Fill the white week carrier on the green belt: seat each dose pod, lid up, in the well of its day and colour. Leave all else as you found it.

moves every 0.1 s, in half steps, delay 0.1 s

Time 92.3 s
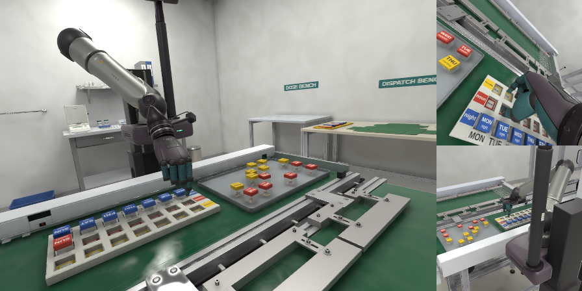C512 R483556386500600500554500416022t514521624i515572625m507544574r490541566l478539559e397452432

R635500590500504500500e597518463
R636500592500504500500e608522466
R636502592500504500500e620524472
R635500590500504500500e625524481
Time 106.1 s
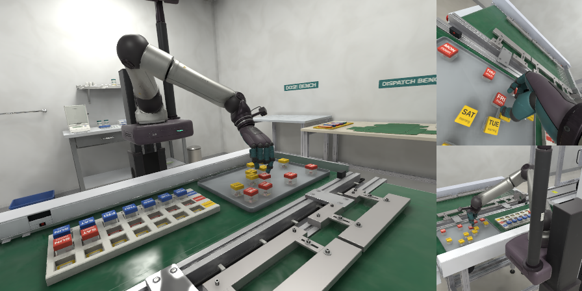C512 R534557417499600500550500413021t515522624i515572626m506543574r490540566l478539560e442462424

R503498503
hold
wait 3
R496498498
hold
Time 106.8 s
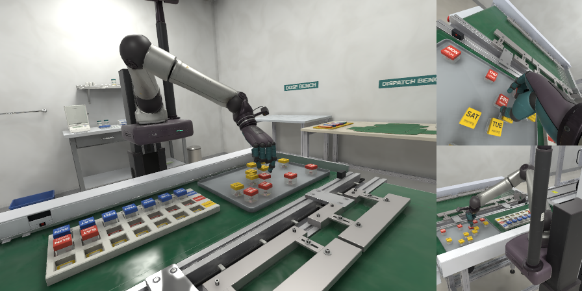C512 R534557417500600500550500413021t515522624i515572626m506543574r490540566l478539560e442462425

hold
hold
hold
R496514501t500497500i500503500
R496526501
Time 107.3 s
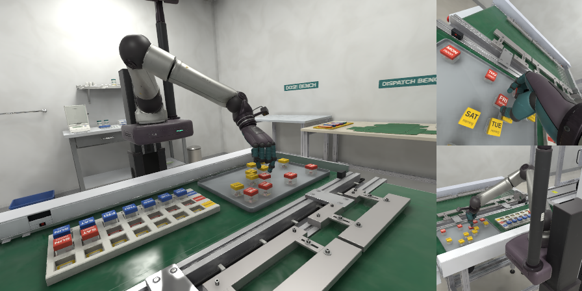C512 R534558417500600500550500413022t515521624i515573626m506543574r490540566l478539560e442462424

R496534501
R499530501
R499518501
hold
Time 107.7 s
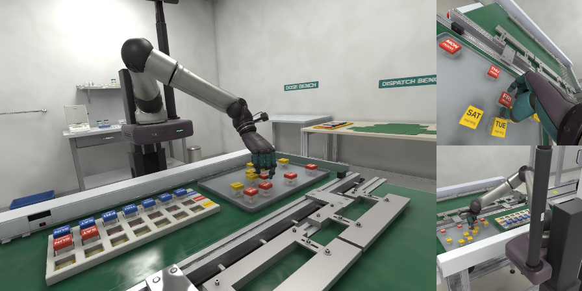C512 R534563417500600500550500413025t515519624i515575626m506543574r490540566l478539560e444465424

R497502500
hold
hold
Rt500506500i500494500
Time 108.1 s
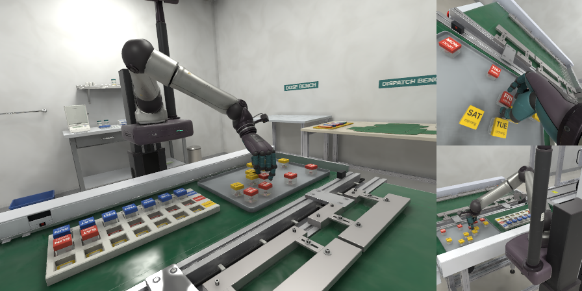C512 R534564417500600500550500413025t515519624i515575626m506543574r490540566l478539560e444465424

hold
Rt500506500i500494500
Rt500505500i500494500
Rt500504500i500494500
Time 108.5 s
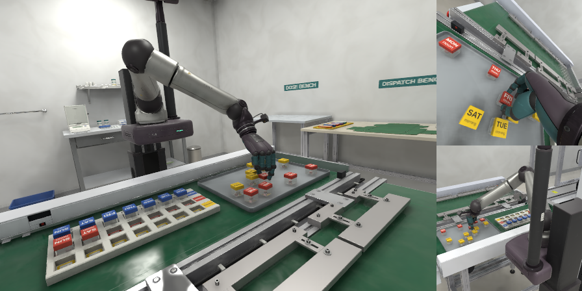C512 R534564417500600500550500413015t515526625i515568626m506543574r490540566l478539560e444465424

Rt500501499i500497499
Rt501506499i501493498m500500499r500500499l501500499
Rt501512497i501488496m500500497r500500497l501500497
R499496501t501515496i502486496
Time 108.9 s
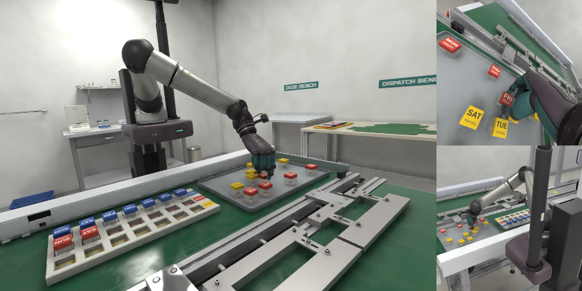C512 R534564417500600500550500413014t515526624i515566625m506543573r490540565l479539558e444465424

R499490501t501515496m500500497r500500497l501500497
R499480501t501515496i502486496m500500497r500500497e492496500
R497468500m500500497r500500497l501500498
R496458498m500500497r500500497l500500498
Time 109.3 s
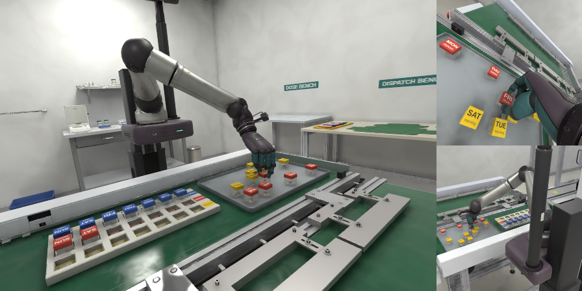C512 R534560417500600500550500413013t515527624i515566625m506543568r490540561l479539555e443464424

R489454494
R476458489m500500497r500501497l500500498
R455466476
R433478461501498499500m500500497l500501498e429478498
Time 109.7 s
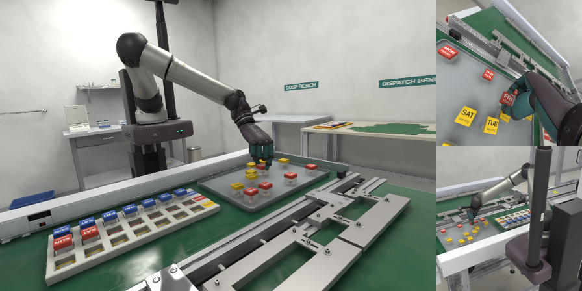C512 R530554415500600500550500413013t515527624i515566625m506543565r490540558l479539553e438459425

R407488445e407480497
R387494433500496500500m500501498r500501499l500501499e391482501
R376498427500496500500e385482509
R372500426e384484516
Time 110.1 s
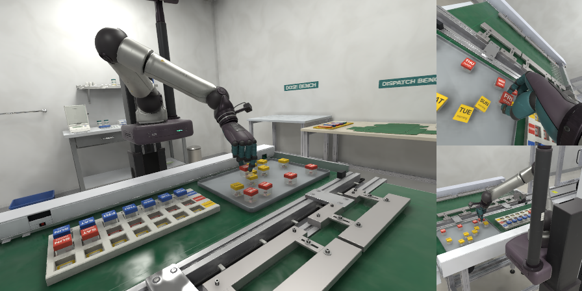C512 R510552402500600500552500414014t515527624i515566625m506544563r490541557l478540551e420455425

R372500426500498500500m500501500r499501499l500501499e389486522
R373500424500498500500
R372500426500496500500
R372500426
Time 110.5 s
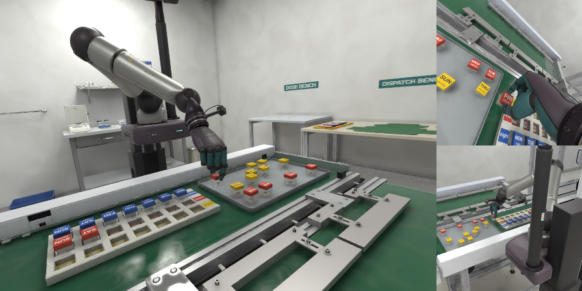C512 R490553391500600500553500415014t515527624i515566625m506545563r490542556l478541551e401452430

R372500426e417494534
R373500424500498500500e424500533
R373500424e427508530
R373500424500496500500e426518529
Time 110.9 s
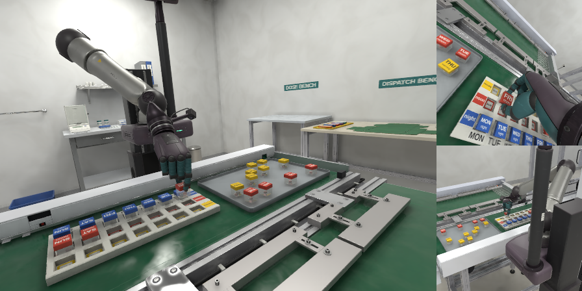C512 R468553377500600501554501416014t515527624i515566625m506545563r490542556l478541551e388452436

R373500424e419538525
R376500427499496499500e414556523
R389500435e420564520
R405500446e434560518
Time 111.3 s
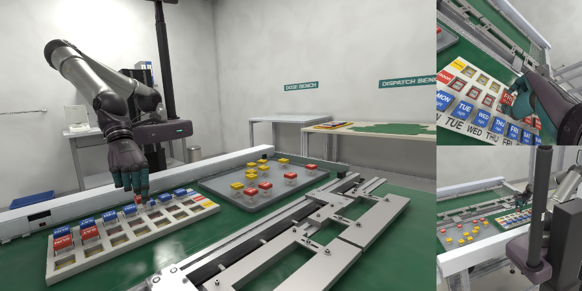C512 R447553364501600501555500417014t515527624i515566625m506545563r490542556l478541551e373460441

R433500461499496501500
R457500478
R479498490
hold
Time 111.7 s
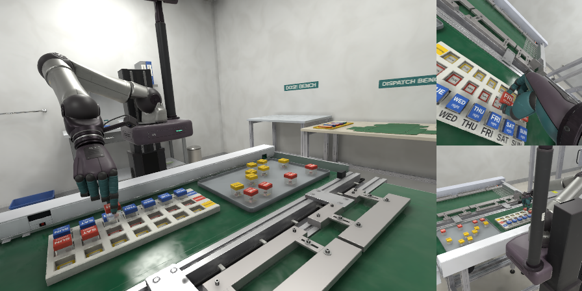C512 R437554359500600500557500418014t515527624i515566625m506545563r490542556l478541551e367466442

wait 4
R501498504
hold
R501498504
hold
hold
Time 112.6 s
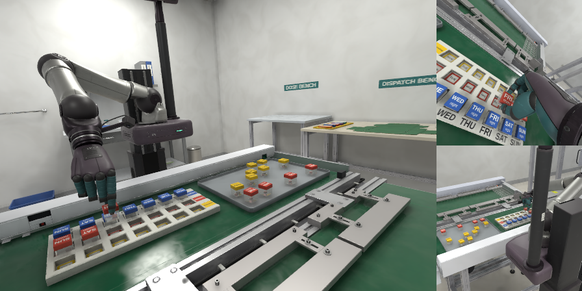C512 R437554359500600500557500418014t515527624i515566625m506545563r490542556l478541551e367466442

R501512501
R501524501500498500500
R501534501
R500536503500496500500
R500532503
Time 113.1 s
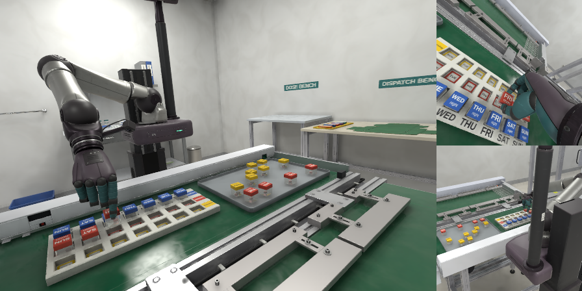C512 R437558358500600500558500418014t515527624i515566625m506545563r490542556l478541551e367469441

R500526503
R500518503
R501514504e499512496
hold
